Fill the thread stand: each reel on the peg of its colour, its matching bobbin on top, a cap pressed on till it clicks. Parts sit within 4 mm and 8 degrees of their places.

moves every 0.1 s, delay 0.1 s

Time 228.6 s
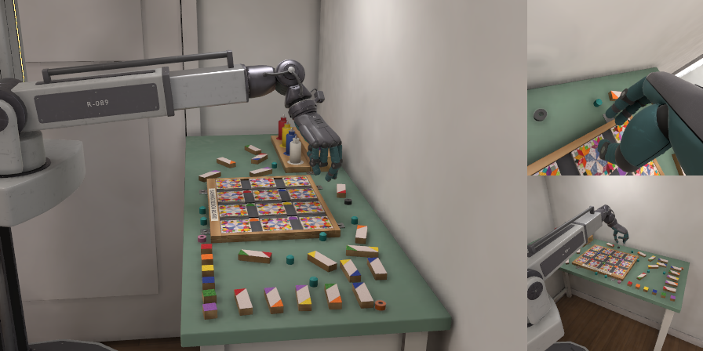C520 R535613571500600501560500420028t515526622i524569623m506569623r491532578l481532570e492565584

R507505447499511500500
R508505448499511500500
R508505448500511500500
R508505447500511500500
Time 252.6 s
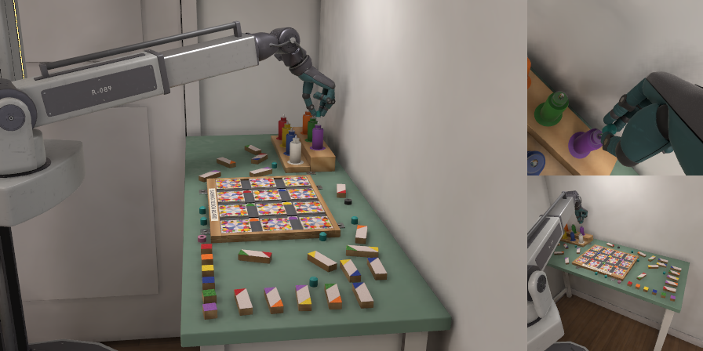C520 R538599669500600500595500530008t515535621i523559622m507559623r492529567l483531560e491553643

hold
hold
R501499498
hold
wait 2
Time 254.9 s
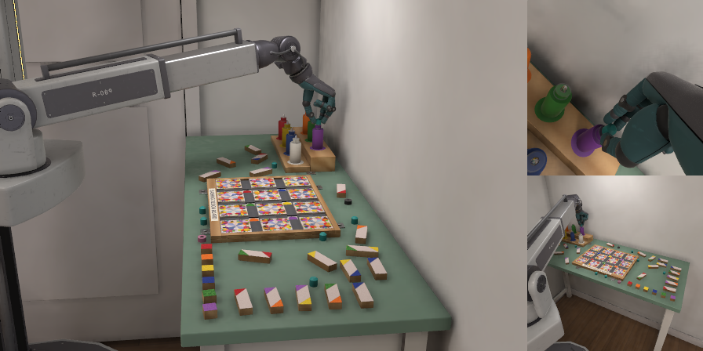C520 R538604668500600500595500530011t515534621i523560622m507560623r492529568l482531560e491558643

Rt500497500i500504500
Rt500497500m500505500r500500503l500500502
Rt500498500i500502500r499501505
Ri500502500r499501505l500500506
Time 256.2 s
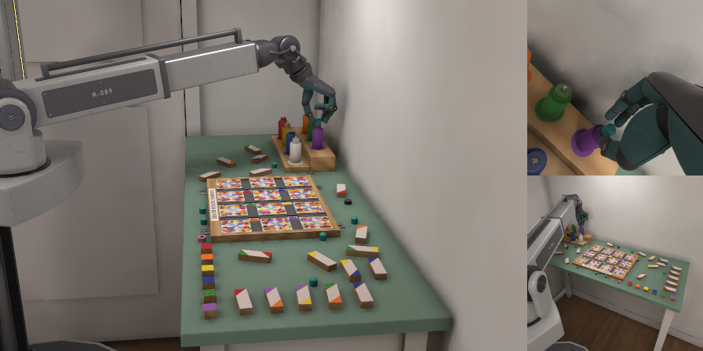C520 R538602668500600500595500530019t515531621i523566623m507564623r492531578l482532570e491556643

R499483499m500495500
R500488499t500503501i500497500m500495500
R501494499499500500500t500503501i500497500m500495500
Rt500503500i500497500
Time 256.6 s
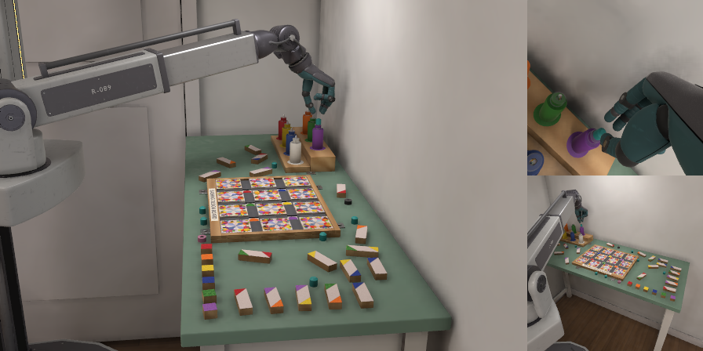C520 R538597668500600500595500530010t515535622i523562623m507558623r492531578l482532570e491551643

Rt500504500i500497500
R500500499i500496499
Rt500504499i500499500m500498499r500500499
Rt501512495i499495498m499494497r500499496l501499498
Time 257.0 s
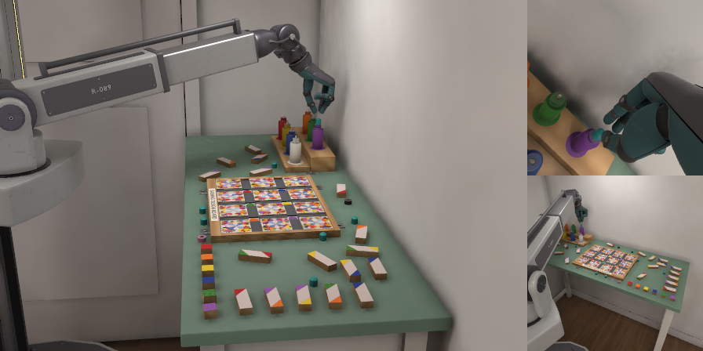C520 R537597668500600499595500530004t515538622i523558622m507556623r492531578l482532570e491551643

R501504499t500501500i500499500m499500500r500500499l500500501
R501512498t500501500i500501500m499500500
R501515498t501506498i500498500m500497499r500500498l501500499
R501512498t502517492i499492498m500491496r500499496l502499496
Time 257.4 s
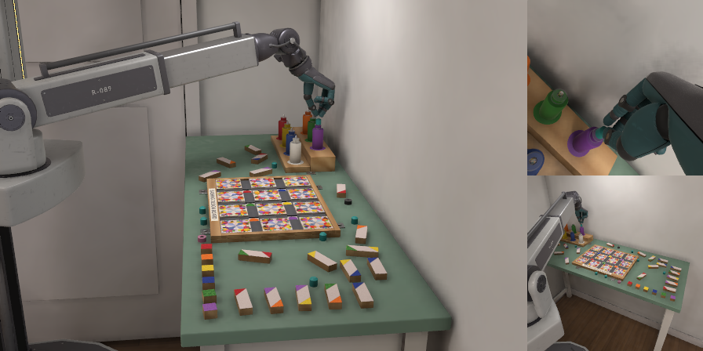C520 R538601668500600499595500530000t516543621i523557622m506554622r492531577l482532570e491555643

R500508499t499496501i501499500m501502501r500500501l500500501
R500510500t499494502m500503501
R501513500t498492503m500506503l500501502
R501514500l500501502
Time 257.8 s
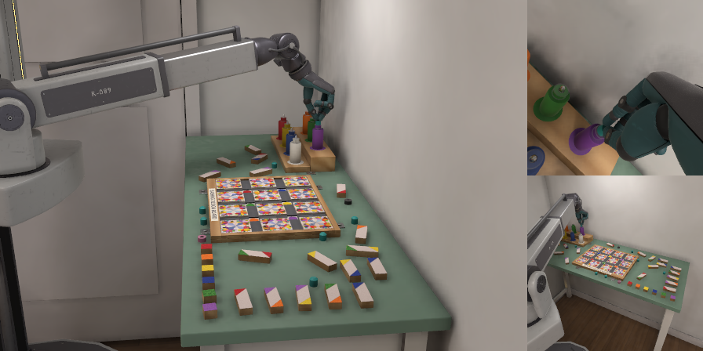C520 R538603668500600500595500530000t515541621i524556621m506553621r492531578l482532570e491557643

R501513500t499495502i500501500m501506503
R500513500t500496502m501507503
R500508500
R500499500m501508504
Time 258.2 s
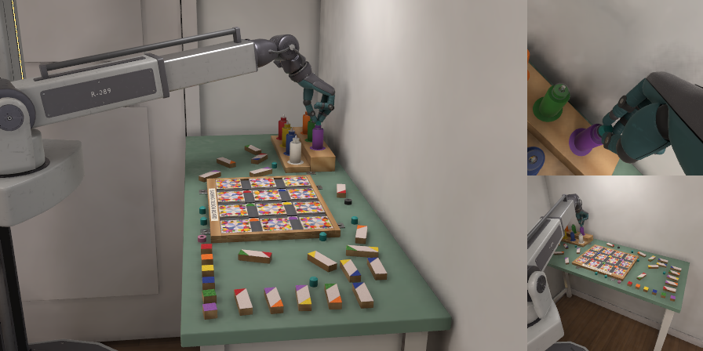C520 R538603668501600500595499530004t514535623i524556621m506553621r492531579l481532571e491557643

R499490501t501501500i499501500m501509504
R499482501t501503499
R499482499t501504498m500499499
R500491498m500496498
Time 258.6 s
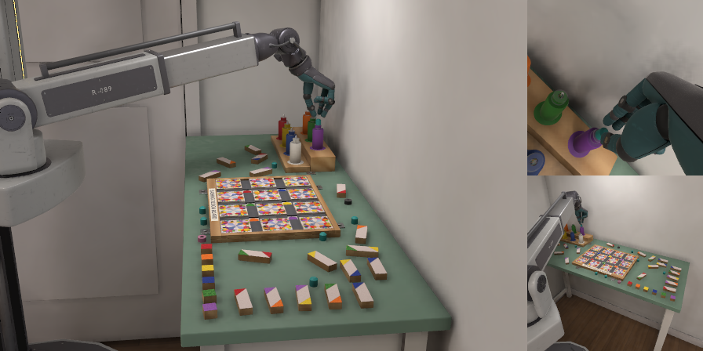C520 R538598668500600499595500530008t515537623i523557622m507561625r492531579l481532571e491553644

R501498499t500502499i501500500m500495498
hold
hold
R499495488t500495500i500504501m500504500
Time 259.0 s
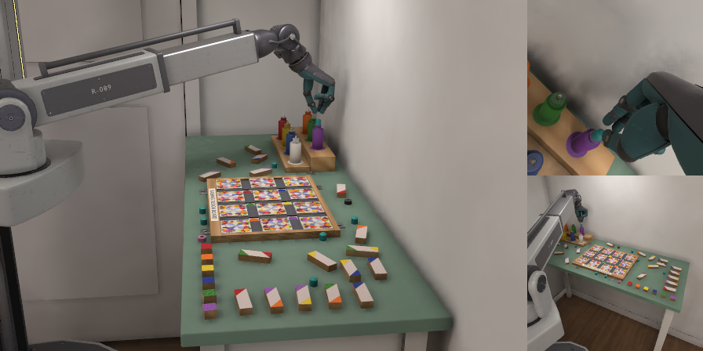C520 R538597668500600499595500530002t515539622i524557622m507557623r492531579l481532571e491551644

R498492476t500492500i500507501m500508500
R497495462501500500500t500490500i500509501m499510500
R497501452
R496505446i500504500
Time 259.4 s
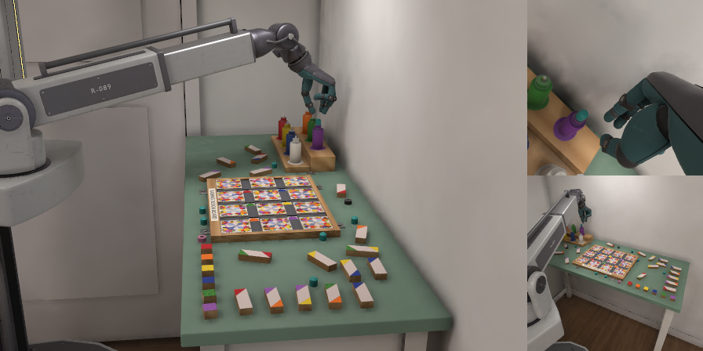C520 R536595656500600500595500530018t515531622i524564623m506565623r492531579l481532571e490550635

R496507446m500501500
R496508447
R496509446
R496509447
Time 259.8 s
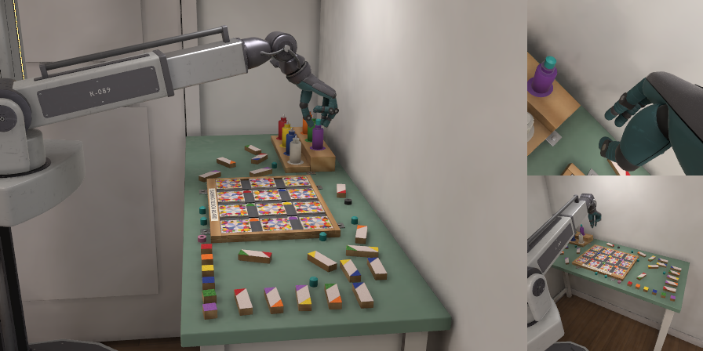C520 R535599632500600501595500530023t515529622i524566623m506567623r492531579l481532571e486553614

R496509446
R495509447
R495509447
R496508447
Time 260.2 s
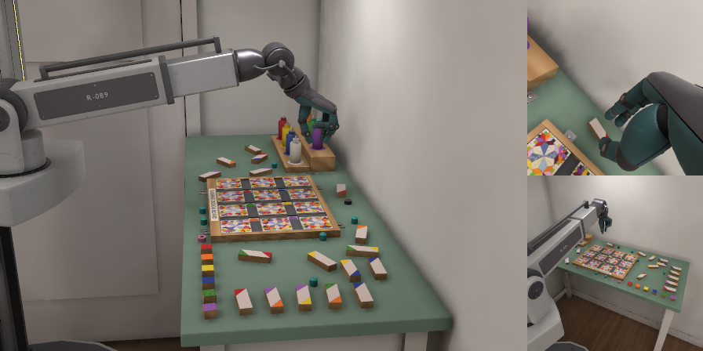C520 R532603608500600501595500530023t515529622i524566623m506567623r492531579l481532571e483556594

R496508446
R496508446
R496509446
R496509447
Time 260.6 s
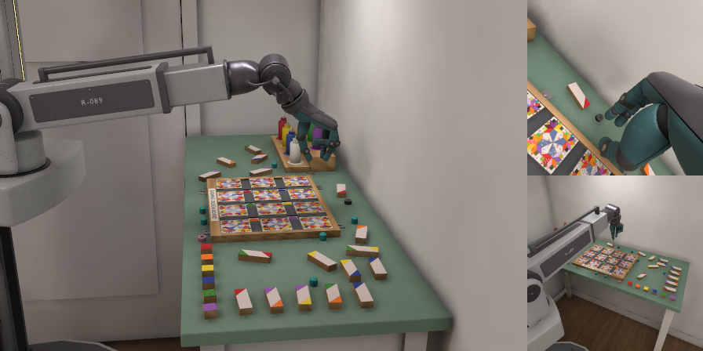C520 R530607582500600501595500530023t515529622i524566623m506567623r492531579l481532571e480561569

R496509447
R496509446
R496509446
R495509447
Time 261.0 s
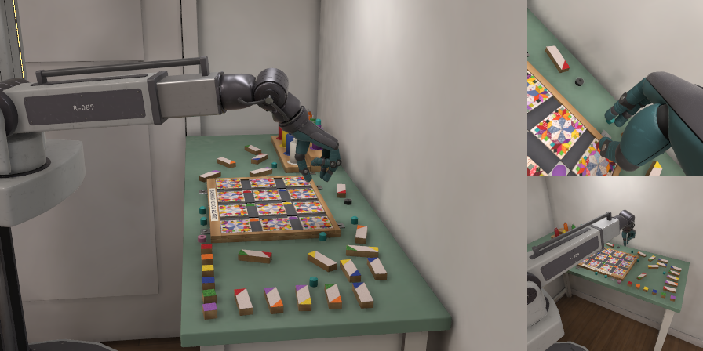C520 R528611558500600501595500530023t515529622i524566623m506567623r492531579l481532571e478564550

R495509447
R496509447
R496509447
R496509447
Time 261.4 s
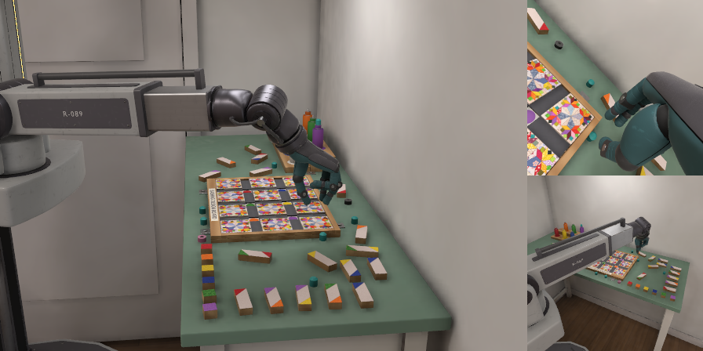C520 R526615535500600500595500530023t515529622i524566623m506567623r492531579l481532571e477567530

R496509446
R496509447
R496509448
R496511448
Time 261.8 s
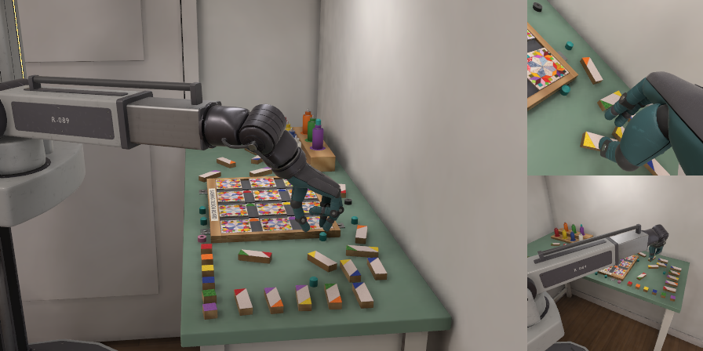C520 R525618514500600500595500530023t515529622i524566623m506567623r492531579l481532571e477570515

R496512450
R497514461
R498514473
R499508487
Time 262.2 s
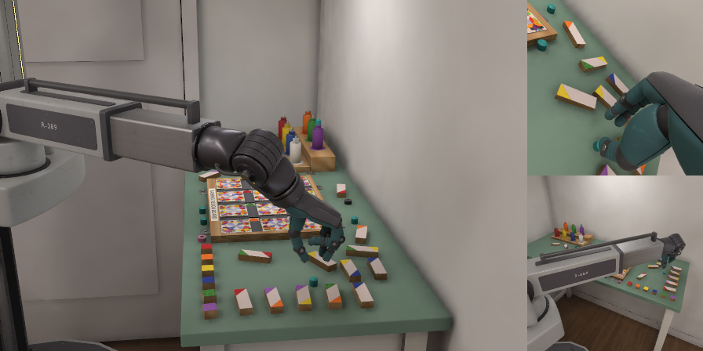C520 R523625494500600500595500530023t515529622i524566623m506567623r492531579l481532571e476575495

R500503496
hold
hold
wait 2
R500500501
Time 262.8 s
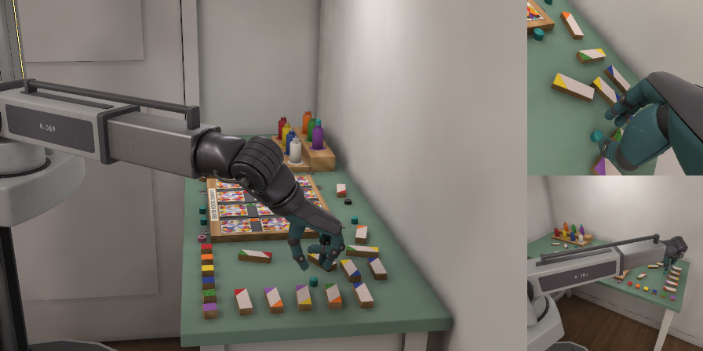C520 R523625492500600500595500530023t515529622i524566623m506567623r492531579l481532571e476576494

hold
R500500501
hold
hold
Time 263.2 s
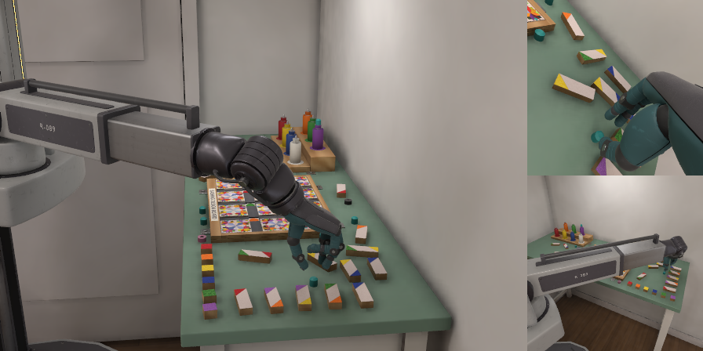C520 R523625493500600500595500530023t515529622i524566623m506567623r492531579l481532571e476576494

hold
R500510499
R500519499
R501519499
R500514500
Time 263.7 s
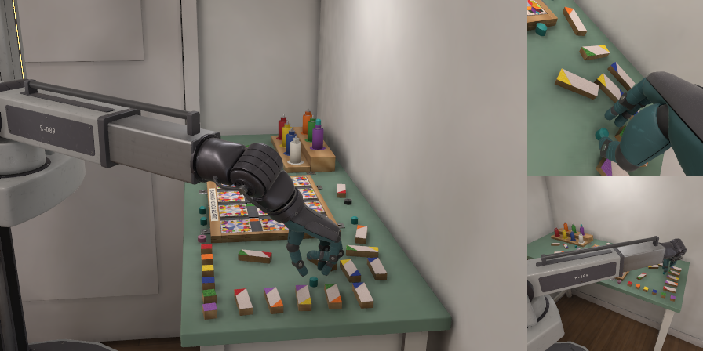C520 R523631493500600500595500530023t515529622i524566623m506567623r492531579l481532571e476581494

R500508500
hold
hold
hold
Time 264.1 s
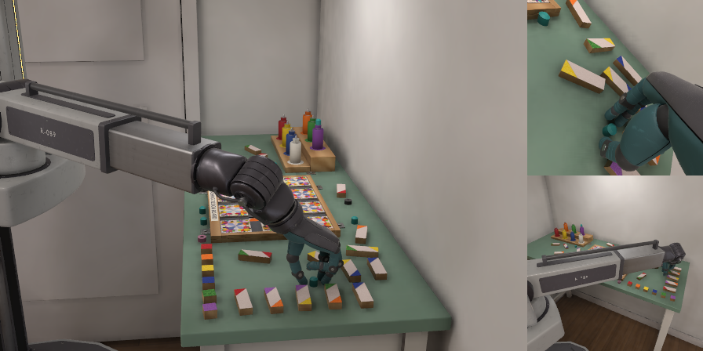C520 R523634493500600500595500530023t515529622i524566623m506567623r492531579l481532571e476583494

Rt500503500i500493499m500496500
Rt500505500m500495500
Rm500495500
Rt500504500m500495500
Rt500499500m500499500l501500500
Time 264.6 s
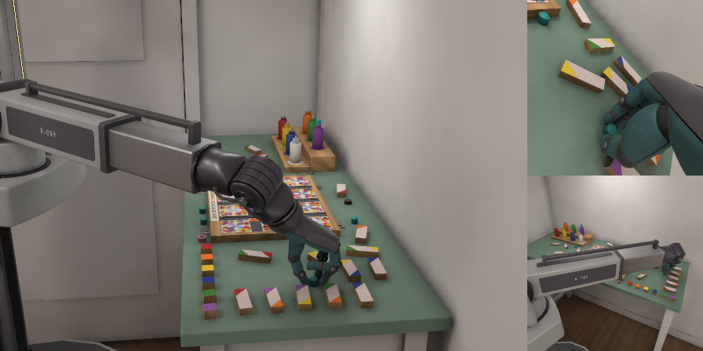C520 R523634493500600500595500530013t515533622i524560622m506562623r492531579l481532571e476583494

Rt501504499i499497499m500498499r500499498l501500498
Rt501506498i499496499m500497498r500499496l502499496
Rm500497499
Rt500504499r500499496l501499496
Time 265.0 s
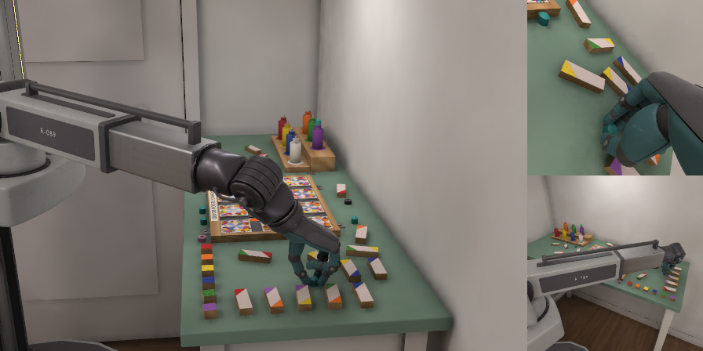C520 R523634493500600500595500530009t515535621i523558622m506559622r492530576l483531567e476583494

Ri500497499r500499496l501499496
Rr500499496
Rr500499496l501500497
hold
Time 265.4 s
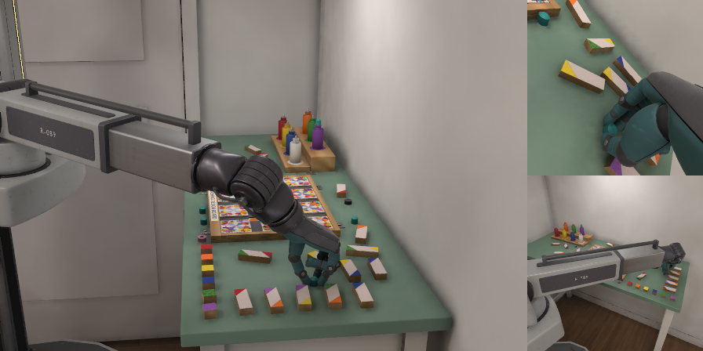C520 R523634493500600500595500530009t515535621i524557622m506559622r492529572l483530563e476583494

R501495501r500500497
R501487501
R501482511
R502481527r500500497
